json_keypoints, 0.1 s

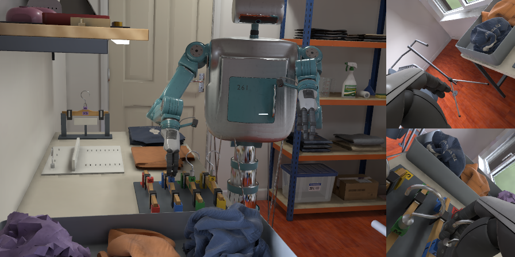R 551 -302 116, -2 -3 -100, 100 4 -2, 8, tips 15 34 124, 24 57 125, 6 58 125. L 545 118 266, 0 0 -100, -100 0 0, 96, tips 15 12 123, 21 -106 124, 4 -106 125. Base. Camera 1883 -226 548, -98 -1 -21, -2 100 4
{"right": {"points": [552.7, -298.4, 235.9, 536.7, -302.8, 116.2, 564.9, -301.8, 115.7], "thumb": [15.0, 34.3, 124.2], "index": [24.3, 57.2, 125.4], "middle": [5.9, 57.8, 124.7]}, "left": {"points": [544.9, 118.3, 386.3, 486.6, 118.3, 266.4, 602.6, 118.3, 266.1], "thumb": [15.1, 12.0, 123.1], "index": [21.2, -105.6, 124.2], "middle": [4.1, -106.2, 125.3]}, "base": [0.0, 0.0, 0.000]}

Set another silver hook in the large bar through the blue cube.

{"right": {"points": [552.7, -298.0, 233.3, 540.8, -302.4, 113.6, 560.8, -301.6, 113.3], "thumb": [16.1, 41.1, 122.3], "index": [23.2, 53.0, 124.3], "middle": [5.9, 55.3, 123.8]}, "left": {"points": [545.0, 118.4, 386.2, 486.6, 118.4, 266.4, 602.6, 118.4, 266.1]}, "base": [-0.1, -0.2, 0.001]}
